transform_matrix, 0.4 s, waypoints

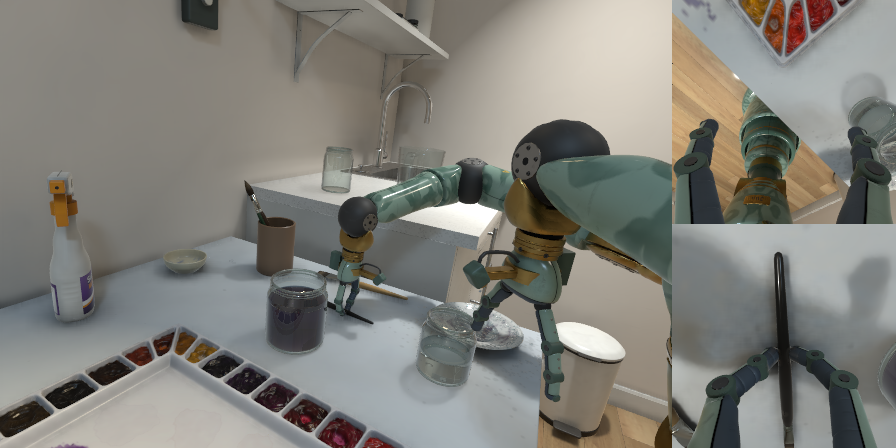R 400 -374 791, 2 -2 -100, 76 65 0, 6, tips 0 -8 97, 0 8 97. L 355 -46 929, 0 0 -100, 0 -100 0, 83, tips 0 50 96, 0 -49 97. Camera 607 194 1124, -28 -92 -28, -96 27 9
right matrix: -0.653 0.757 0.021 0.400 0.757 0.654 -0.017 -0.374 -0.027 0.004 -1.000 0.791; gripper: 0.006; thumb: 0.000 -0.008 0.097; index: 0.000 0.008 0.097
left matrix: 1.000 0.002 -0.003 0.355 0.002 -1.000 0.003 -0.046 -0.003 -0.003 -1.000 0.929; gripper: 0.083; thumb: 0.000 0.050 0.096; index: 0.000 -0.049 0.097

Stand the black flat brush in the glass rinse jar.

right matrix: -0.650 0.760 0.020 0.401 0.760 0.650 -0.011 -0.373 -0.021 0.008 -1.000 0.797; gripper: 0.000; thumb: 0.000 0.011 0.084; index: 0.000 -0.020 0.078
left matrix: 1.000 0.002 -0.002 0.355 0.002 -1.000 0.002 -0.046 -0.002 -0.002 -1.000 0.929
